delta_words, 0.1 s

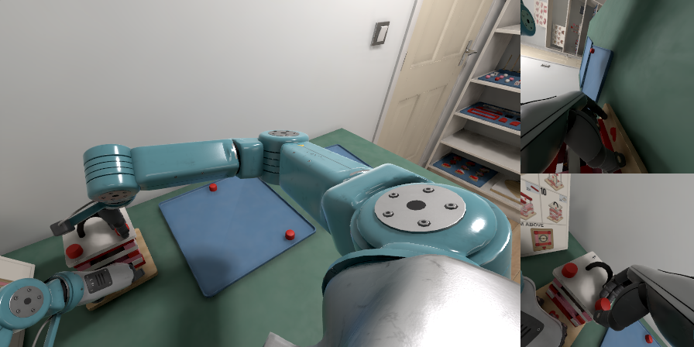R -298 415 356, 0 100 0, -69 0 73, 23, tips 15 28 124, 24 66 126, 6 66 125. L -313 536 298, -28 86 43, -82 2 -58, 46, tips 10 -5 124, 13 -89 125, 6 -43 73. Base. Head -59 37. Camera 559, 0 60 80, 100 0 0

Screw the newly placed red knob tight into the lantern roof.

R down 1 away 1 ccw 28 open 3t500499500i500501500m500501500 L left 1 down 10 near 3 tipnear 1 close 1t505500500i503501500m500500499 B500500500 E501500
